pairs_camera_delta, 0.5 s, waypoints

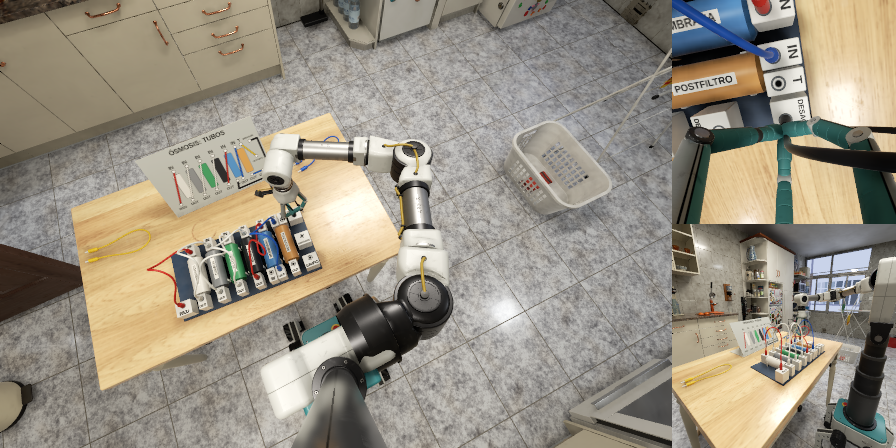R -156 -47 1103, 1 36 93, 33 -88 33, 0, tips 0 -5 197, 5 -1 196, -6 4 197. Base. Camera 1121, 0 -36 -93

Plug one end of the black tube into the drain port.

position x=+0 y=+1 z=+2 rotation rx=+0.0 ry=+0.1 rz=+0.0 grip=+16 thumb thumb_x=+0 thumb_y=+4 thumb_z=-1 index index_x=-7 index_y=+0 index_z=-2 middle middle_x=+9 middle_y=-5 middle_z=-4 | base forward=+0 left=+0 turn_left=+0.0
